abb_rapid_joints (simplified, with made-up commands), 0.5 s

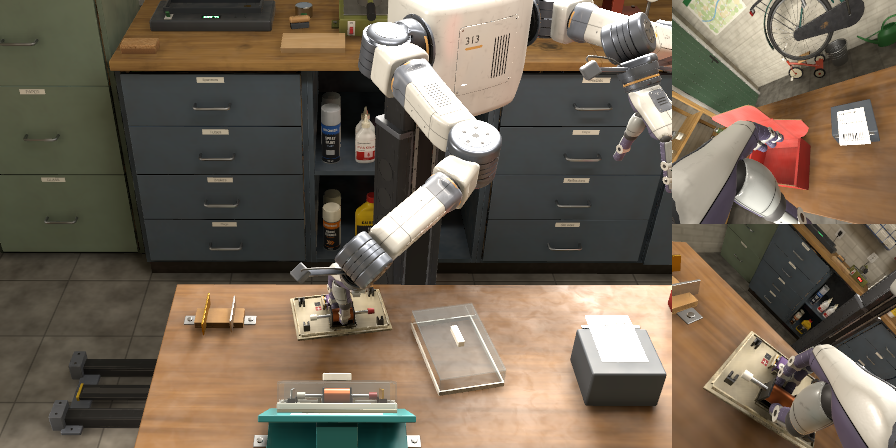R joints 78 1 96 72 -110 -103 125, 404 -528 31, 0 0 -100, -94 35 0, 17, tips 15 31 124, 24 64 125, 5 63 124, -10 42 57, -22 41 52. L joints 94 5 -70 77 54 -97 64, 622 -56 303, 0 0 -100, -100 0 0, 96, tips 15 12 123, 21 -106 124, 4 -106 125, -13 -107 122, -28 -104 102. Torso joints 712. Base. Camera 1360 -1112 1009, -70 42 -57, 51 86 0
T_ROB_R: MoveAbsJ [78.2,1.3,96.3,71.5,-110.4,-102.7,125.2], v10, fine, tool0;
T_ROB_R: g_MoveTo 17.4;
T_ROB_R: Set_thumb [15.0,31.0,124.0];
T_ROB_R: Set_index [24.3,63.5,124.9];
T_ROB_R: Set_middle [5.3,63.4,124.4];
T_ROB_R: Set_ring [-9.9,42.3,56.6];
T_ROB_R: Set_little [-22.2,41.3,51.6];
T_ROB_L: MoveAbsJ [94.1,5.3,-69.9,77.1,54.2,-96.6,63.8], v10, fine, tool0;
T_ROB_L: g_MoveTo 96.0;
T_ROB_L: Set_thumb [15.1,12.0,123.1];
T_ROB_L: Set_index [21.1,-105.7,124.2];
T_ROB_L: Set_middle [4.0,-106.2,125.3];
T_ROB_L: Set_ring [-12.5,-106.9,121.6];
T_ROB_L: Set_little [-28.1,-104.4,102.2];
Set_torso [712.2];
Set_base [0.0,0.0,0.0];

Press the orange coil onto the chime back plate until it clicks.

T_ROB_R: MoveAbsJ [78.2,2.2,99.3,69.6,-111.2,-100.6,127.1], v30, fine, tool0;
T_ROB_R: g_MoveTo 1.8;
T_ROB_R: Set_thumb [24.5,83.8,87.8];
T_ROB_R: Set_index [19.1,35.5,111.9];
T_ROB_R: Set_middle [4.9,36.4,109.3];
T_ROB_R: Set_ring [-9.9,42.8,56.4];
T_ROB_R: Set_little [-21.9,41.2,51.8];
T_ROB_L: MoveAbsJ [94.2,4.7,-70.0,76.2,54.1,-96.5,63.5], v10, fine, tool0;
Set_torso [711.1];
